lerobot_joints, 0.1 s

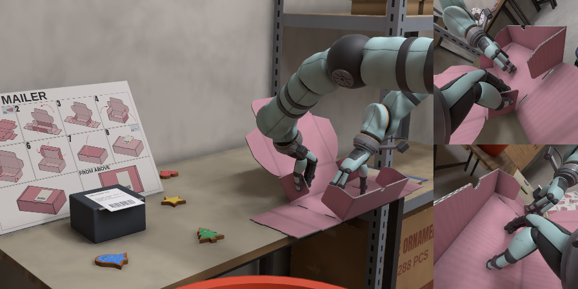R joints 103 28 -134 67 8 30 77, 559 -44 14, 0 1 -100, 20 98 1, 70, tips 12 -3 105, 18 80 105, 4 79 104. L joints 99 30 -127 51 -13 54 66, 606 88 51, 9 0 -100, 3 100 0, 0, tips 10 -34 104, 19 -44 105, 3 -44 104. Torso joints 238. Base. Camera -171 1102 471, 70 -67 -25, -69 -73 1
{"right_j1.pos": 102.8, "right_j2.pos": 27.6, "right_j3.pos": -133.7, "right_j4.pos": 67.5, "right_j5.pos": 8.1, "right_j6.pos": 30.3, "right_j7.pos": 76.7, "right_grip.pos": 87, "right_thumb_x.pos": 12.3, "right_thumb_y.pos": -2.9, "right_thumb_z.pos": 104.6, "right_index_x.pos": 17.7, "right_index_y.pos": 79.7, "right_index_z.pos": 105.2, "right_middle_x.pos": 4.0, "right_middle_y.pos": 79.2, "right_middle_z.pos": 104.1, "left_j1.pos": 99.1, "left_j2.pos": 30.0, "left_j3.pos": -127.0, "left_j4.pos": 50.7, "left_j5.pos": -13.0, "left_j6.pos": 53.6, "left_j7.pos": 65.9, "left_grip.pos": 0, "left_thumb_x.pos": 10.0, "left_thumb_y.pos": -33.7, "left_thumb_z.pos": 103.7, "left_index_x.pos": 19.3, "left_index_y.pos": -43.7, "left_index_z.pos": 105.3, "left_middle_x.pos": 3.0, "left_middle_y.pos": -43.9, "left_middle_z.pos": 103.8, "t1.pos": 237.7, "forward.pos": 0.0, "left.pos": 0.0, "turn_left.pos": 0.0}

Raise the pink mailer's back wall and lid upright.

{"right_j1.pos": 101.6, "right_j2.pos": 26.9, "right_j3.pos": -134.0, "right_j4.pos": 66.0, "right_j5.pos": 7.8, "right_j6.pos": 30.7, "right_j7.pos": 76.5, "right_grip.pos": 84, "right_thumb_x.pos": 12.3, "right_thumb_y.pos": -0.9, "right_thumb_z.pos": 104.7, "right_index_x.pos": 17.7, "right_index_y.pos": 78.6, "right_index_z.pos": 105.3, "right_middle_x.pos": 3.0, "right_middle_y.pos": 80.2, "right_middle_z.pos": 105.2, "left_j1.pos": 97.3, "left_j2.pos": 28.2, "left_j3.pos": -127.9, "left_j4.pos": 49.0, "left_j5.pos": -13.6, "left_j6.pos": 56.8, "left_j7.pos": 66.8, "left_grip.pos": 0, "left_thumb_x.pos": 16.7, "left_thumb_y.pos": -54.7, "left_thumb_z.pos": 94.7, "left_index_x.pos": 16.1, "left_index_y.pos": -29.2, "left_index_z.pos": 98.3, "left_middle_x.pos": 4.0, "left_middle_y.pos": -40.0, "left_middle_z.pos": 102.9, "t1.pos": 236.7, "forward.pos": 0.1, "left.pos": 0.0, "turn_left.pos": 0.0}
